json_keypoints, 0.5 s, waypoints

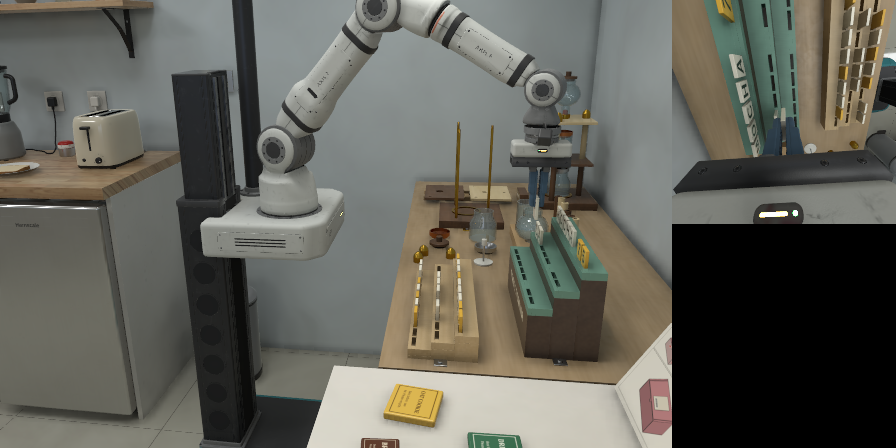R 629 -172 236, 0 0 -100, -100 0 0, 5. Base. Camera 445 -1396 577, -18 93 -31, 98 18 -3
{"arm": {"points": [628.8, -171.6, 356.0, 641.2, -171.5, 236.0, 616.2, -171.6, 236.0]}, "base": [0.0, 0.0, 0.000]}

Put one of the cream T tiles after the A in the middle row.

{"arm": {"points": [646.6, -180.1, 303.5, 657.1, -180.3, 183.5, 637.0, -180.4, 183.4]}, "base": [0.2, 0.0, 0.000]}
